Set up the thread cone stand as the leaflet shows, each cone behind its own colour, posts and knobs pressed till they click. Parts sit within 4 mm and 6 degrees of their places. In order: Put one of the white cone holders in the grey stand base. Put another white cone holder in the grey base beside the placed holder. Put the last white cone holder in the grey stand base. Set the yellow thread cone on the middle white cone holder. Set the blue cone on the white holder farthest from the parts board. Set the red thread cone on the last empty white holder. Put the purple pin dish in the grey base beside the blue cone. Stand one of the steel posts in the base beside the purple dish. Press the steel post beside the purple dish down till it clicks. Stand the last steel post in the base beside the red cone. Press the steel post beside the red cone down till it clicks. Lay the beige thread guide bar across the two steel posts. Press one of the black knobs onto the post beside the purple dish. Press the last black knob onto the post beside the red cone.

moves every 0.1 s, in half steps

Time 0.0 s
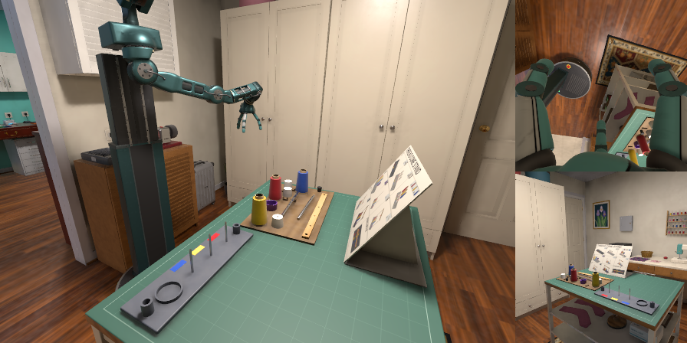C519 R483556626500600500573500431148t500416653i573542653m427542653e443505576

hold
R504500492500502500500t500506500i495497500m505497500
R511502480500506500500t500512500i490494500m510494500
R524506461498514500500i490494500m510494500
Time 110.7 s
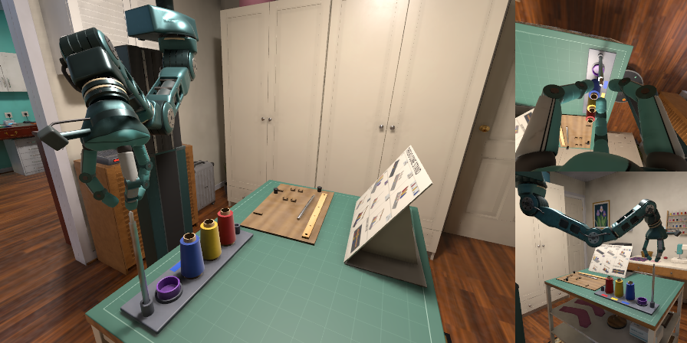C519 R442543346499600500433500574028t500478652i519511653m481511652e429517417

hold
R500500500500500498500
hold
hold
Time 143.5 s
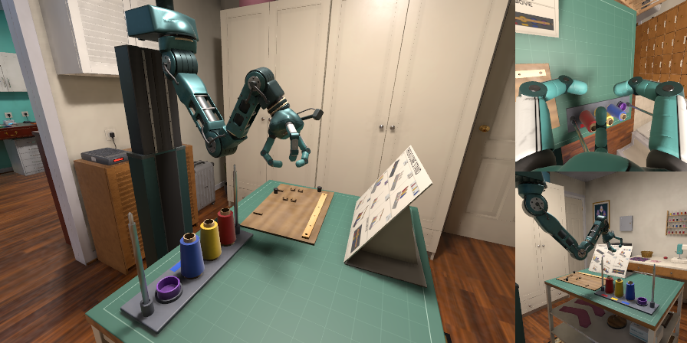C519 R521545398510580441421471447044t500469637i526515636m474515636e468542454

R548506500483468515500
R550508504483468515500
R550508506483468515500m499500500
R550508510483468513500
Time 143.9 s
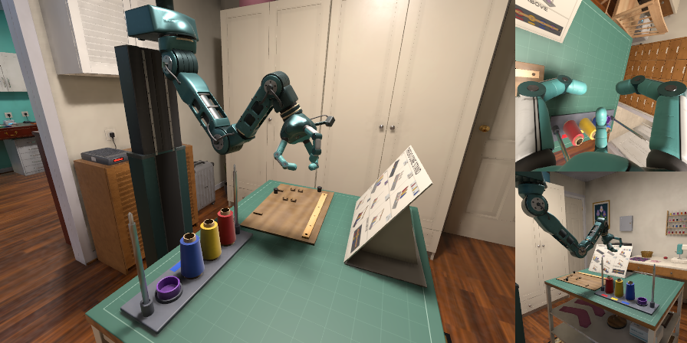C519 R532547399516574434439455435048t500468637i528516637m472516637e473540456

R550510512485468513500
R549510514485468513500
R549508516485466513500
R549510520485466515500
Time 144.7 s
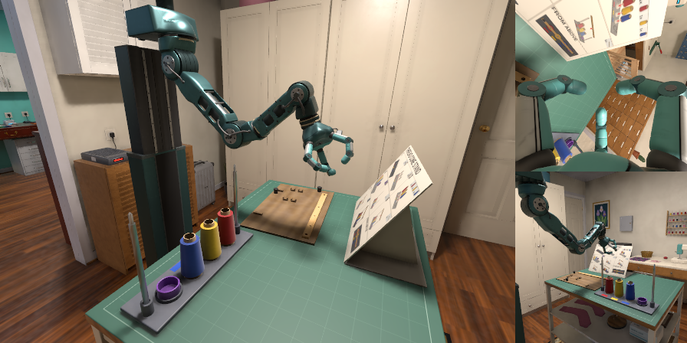C519 R553551407534565432486432428048t500468637i528516637m472516637e481536461

R545514532487466514500
R543514534487466514500
R543512536489466514500
R541514536489466514500
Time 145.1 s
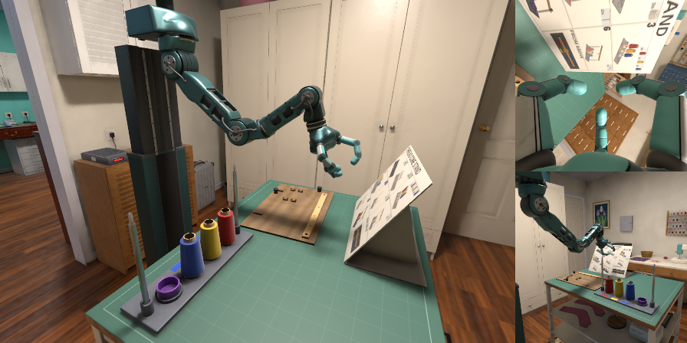C519 R562554414544563437510426433048t500468637i528516637m472516637e485534464

R537514533488466512500
R533514529488464512500
R529512525486464509500
R527510521486466509500
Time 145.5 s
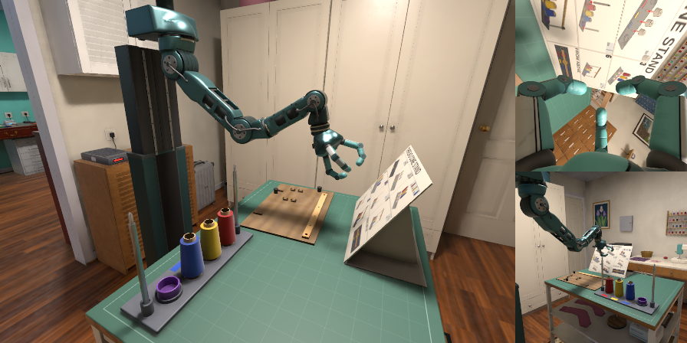C519 R570557420555561443532422447048t500468637i528516637m472516637e487533467

R521510519486468507500
R514504511490480504500
R504504504496492502500
hold
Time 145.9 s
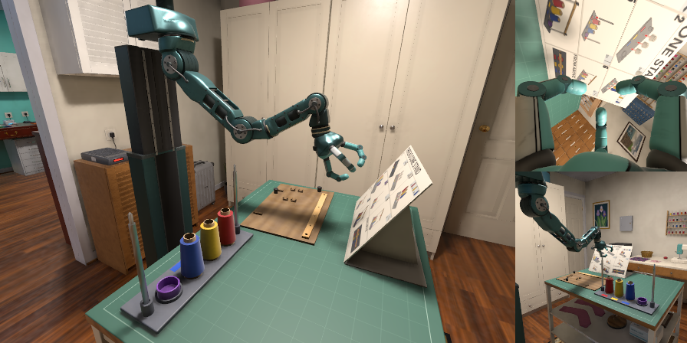C519 R572558422560560447540420456048t500468637i528516637m472516637e488533468

hold
hold
hold
R508504508494486504500
R515508517488472508500
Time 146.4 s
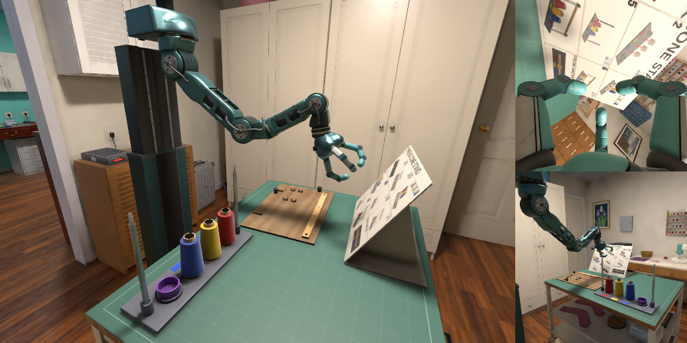C519 R573558423562559449545420461048t500468637i528516637m472516637e488533469

R519514521486466509500
R519514523486466509500
R517514523486464509500
R513514525486464511500
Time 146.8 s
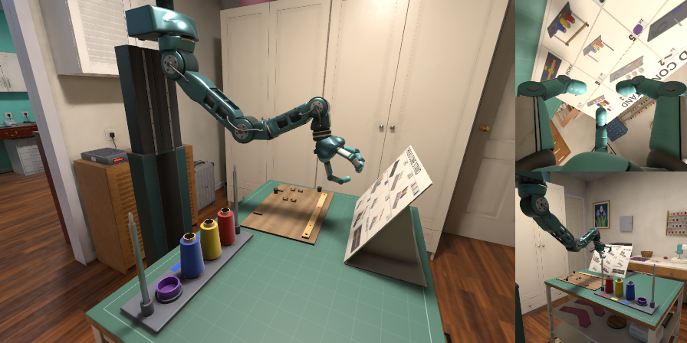C519 R577561428570559460558420482048t500468637i528516637m472516637e488533470

R511516524486466511500
R511518524486466511500
R509520524486466511500
R507518524485466513500
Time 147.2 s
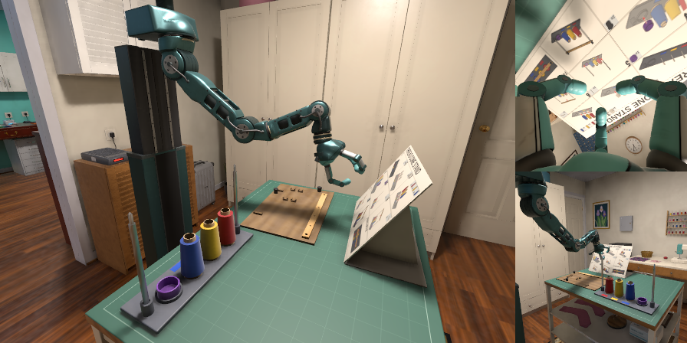C519 R580565434573562471566425506048t500468637i528516637m472516637e489533472

R503520526485466513500
R503520524487466514500
R499522524487466514500
R499520524487466514500
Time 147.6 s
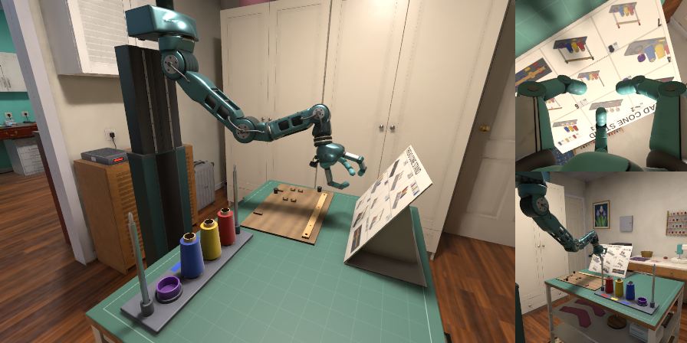C519 R580570439572567484568434530048t500468637i528516637m472516637e489534473

R497522524487466516500
R495522524487466516500
R493522522487468516500
R491524522487468516500
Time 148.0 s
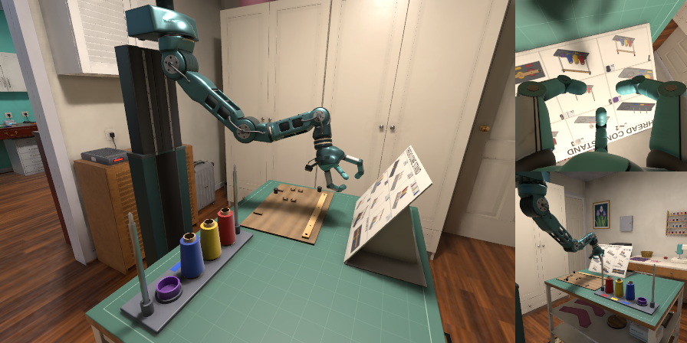C519 R579575445567574494565445552048t500468637i528516637m472516637e489534475

R489524522487468518500
R487524522487468518500
R487524520487468518500
R485524515489468518500
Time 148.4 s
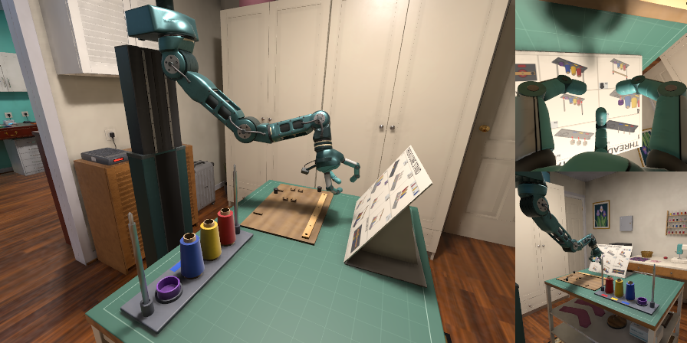C519 R576580449557582502557459571048t500468637i528516637m472516637e489534477

R483522515489468518500
R481522515487468520500
R479522515487468520500
R480520511489468520500
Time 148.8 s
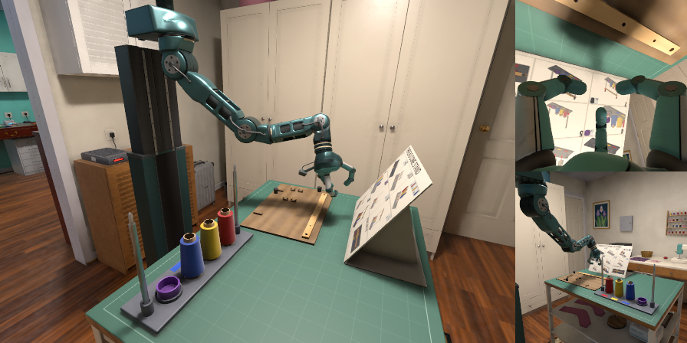C519 R572585452544589507543472586048t500468637i528516637m472516637e490535478

R480520509489468520500
R480520509489468520500
R478518507489470522500
R476518505489470522500
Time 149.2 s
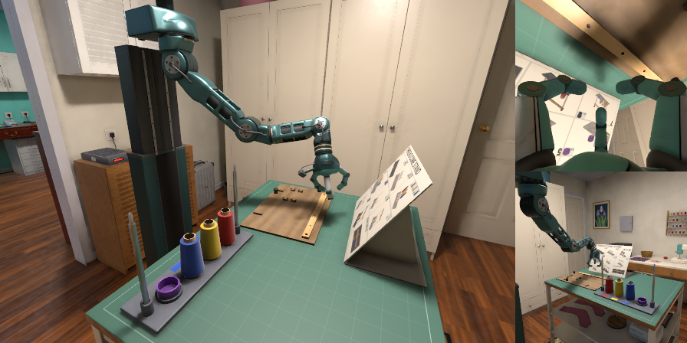C519 R567589454528596508525484596048t500468637i528516637m472516637e490534480

R476516503489470522500
R474516503489470522500
R474512501489470522500
R474514499489470522500
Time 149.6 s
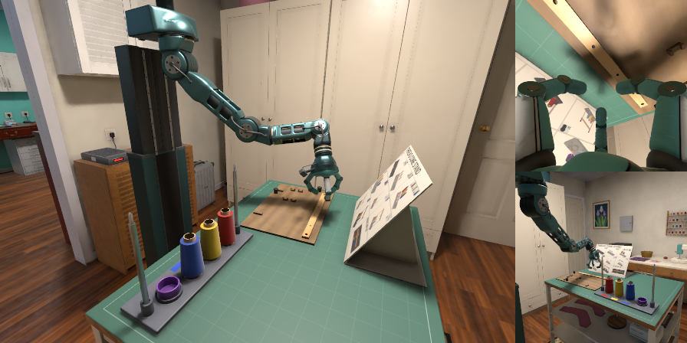C519 R561592454511599505505494600048t500468637i528516637m472516637e490535481

R478514499489474520500
R482516499491478516500
R488512498496486510500
R492510498498494506500
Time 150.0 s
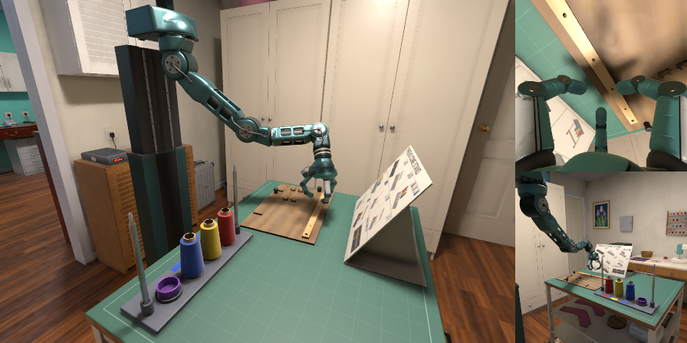C519 R557595454501600501491499600048t500468637i528516637m472516637e490535482

R496506498498498502500
hold
R500500500500498500500
hold
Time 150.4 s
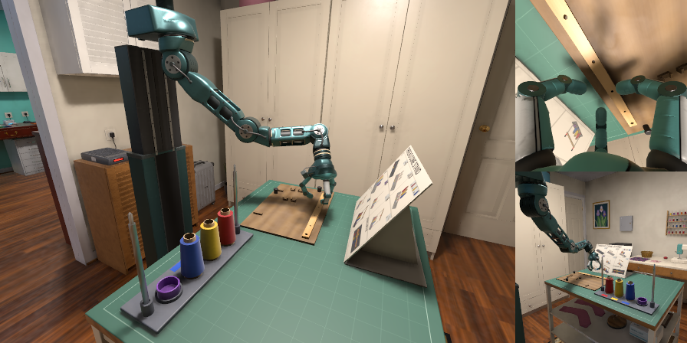C519 R557596454500600500490500599048t500468637i528516637m472516637e490535482

hold
R500500500
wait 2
R500520500
R502542498
R502554498
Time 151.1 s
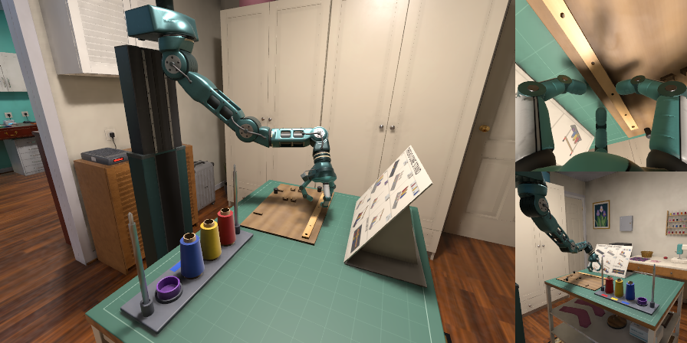C519 R557600454500600500490500599048t500468637i528516637m472516637e491534482

R502552498
R500540500
R500526500
R500520500
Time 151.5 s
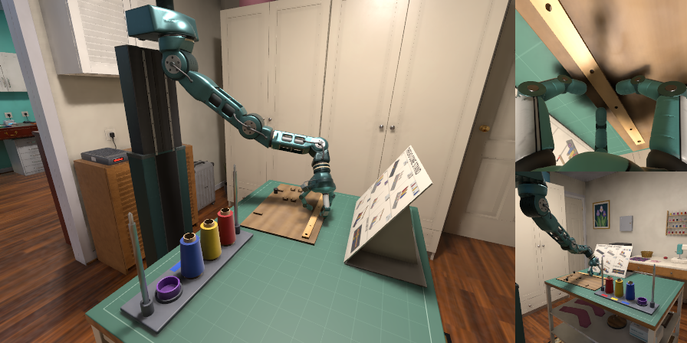C519 R557609454500600500490500599048t500468637i528516637m472516637e493531482

R500516500
R500510500
hold
hold
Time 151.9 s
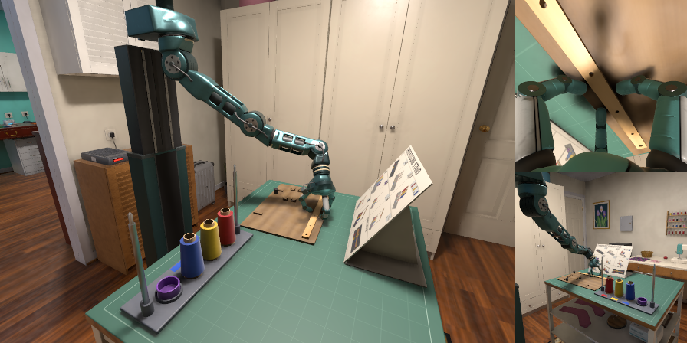C519 R557610454500600500490500600048t500468636i528516636m472516636e495529481

hold
Rt500505500i495497500m505497500
Rt500510500i490494500m510494500
Rt500511500m510494500
Rt500512500i490494500m510494500
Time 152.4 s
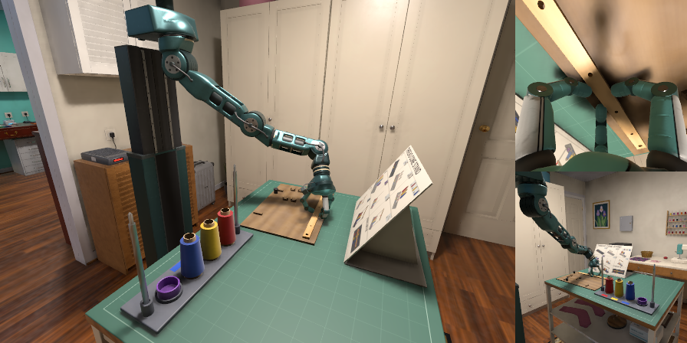C519 R557610454500600500490500600031t500477637i521512637m480512637e495529481

Rt500499499i499499499m501500499
Rt500499498i496498497m502499497
Rt500501496i493496494m504498495
Rm505497495
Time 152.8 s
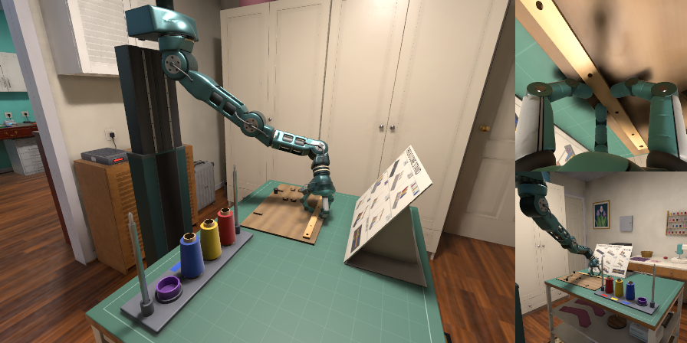C519 R557611454500600500490500600029t500478635i521512635m482511635e495529481

Rt500505498i491495496m507496496
hold
hold
R500498500
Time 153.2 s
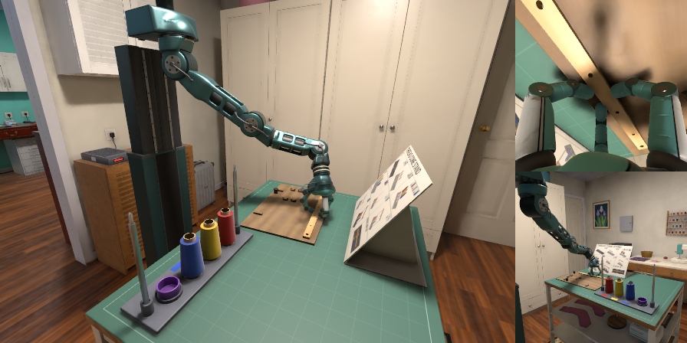C519 R557611454500600500490500600027t500479635i521512635m483510634e495529481

R500494500m505497497
R500488500
R500478498
R496466490500502500500
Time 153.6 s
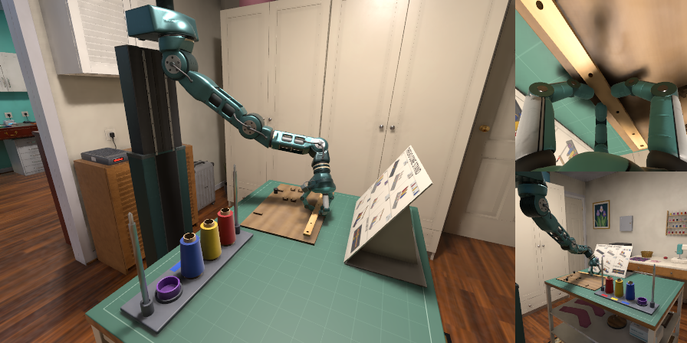C519 R557607453500600500490500600027t500480635i521512636m483510634e493531482

R495452480500504500500
R485442463500506498500
R476434451500508496500
R462430442500510496500
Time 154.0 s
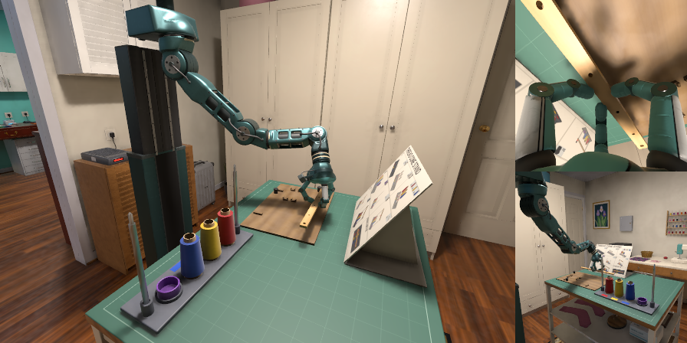C519 R553595445502600500495500600026t500480635i521512636m483510634e488537479

R454428440502510496500
R446430438504508498500
R440436438504508498500
R439442435506506500500
